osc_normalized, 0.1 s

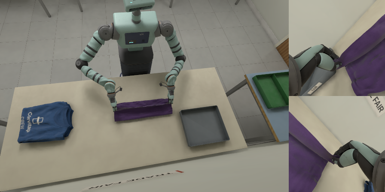R 572 -234 86, 31 0 -95, 95 0 31, 0, tips 13 36 102, 17 46 104, 4 45 104. L 569 214 88, 31 0 -95, -95 -1 -31, 0, tips 13 -37 102, 17 -45 104, 4 -44 104. Base. Camera 955 -130 1202, -39 12 -92, 15 99 6

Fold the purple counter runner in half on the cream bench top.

[-0.005, 0.001, -0.004, -0.002, -0.013, 0.000, 1.00, 0.000, 0.000, 0.000, 0.000, 0.000, 0.000, 0.000, 0.000, 0.000, -0.005, 0.001, -0.010, 0.012, -0.014, 0.000, 1.00, 0.000, 0.000, 0.000, 0.000, 0.000, 0.000, 0.000, 0.000, 0.000, 0.000, 0.000, 0.000]
